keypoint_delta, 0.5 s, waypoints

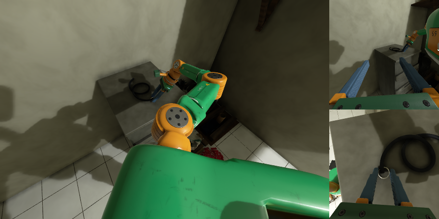R -57 480 423, -58 81 -10, -17 0 98, 30. L -262 286 -165, -4 8 100, 100 -2 4, 80. Camera 495, 1 82 58, 100 -1 0

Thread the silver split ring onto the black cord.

R492486494510510514514509501 L500501501501500500501500501
